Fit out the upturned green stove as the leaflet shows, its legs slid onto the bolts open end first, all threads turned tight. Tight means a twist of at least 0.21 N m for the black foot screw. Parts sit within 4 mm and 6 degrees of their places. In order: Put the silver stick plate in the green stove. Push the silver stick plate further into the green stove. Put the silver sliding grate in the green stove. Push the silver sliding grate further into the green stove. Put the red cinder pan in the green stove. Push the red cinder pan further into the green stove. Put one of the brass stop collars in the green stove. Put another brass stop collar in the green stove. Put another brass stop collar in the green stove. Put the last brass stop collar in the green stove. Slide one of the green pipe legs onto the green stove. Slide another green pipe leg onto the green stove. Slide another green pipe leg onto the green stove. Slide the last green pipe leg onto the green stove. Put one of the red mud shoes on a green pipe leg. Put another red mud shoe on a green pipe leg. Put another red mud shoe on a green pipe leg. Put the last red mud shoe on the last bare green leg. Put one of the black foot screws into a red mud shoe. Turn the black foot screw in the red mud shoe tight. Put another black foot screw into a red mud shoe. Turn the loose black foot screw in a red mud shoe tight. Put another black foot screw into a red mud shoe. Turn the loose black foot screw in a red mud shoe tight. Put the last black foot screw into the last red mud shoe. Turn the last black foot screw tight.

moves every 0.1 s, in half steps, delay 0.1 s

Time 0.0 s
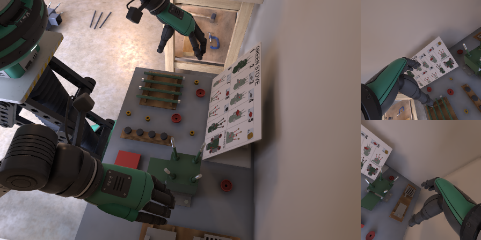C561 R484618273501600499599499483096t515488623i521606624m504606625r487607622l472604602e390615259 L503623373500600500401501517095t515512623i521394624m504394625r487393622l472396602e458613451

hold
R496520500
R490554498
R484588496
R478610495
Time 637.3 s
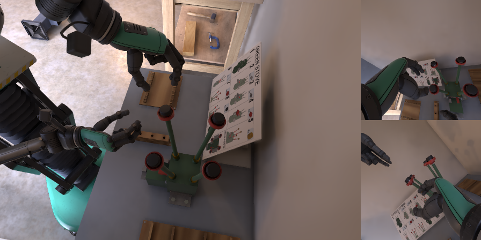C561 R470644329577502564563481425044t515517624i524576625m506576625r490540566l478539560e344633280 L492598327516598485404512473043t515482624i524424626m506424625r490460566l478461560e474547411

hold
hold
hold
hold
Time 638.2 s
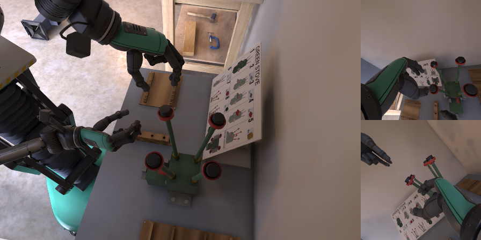C561 R470644328577502564563481425044t515517624i524576625m506576625r490540566l478539560e345632280 L492598326516598485404512473043t515482624i524424626m506424625r490460566l478461560e474547411

done
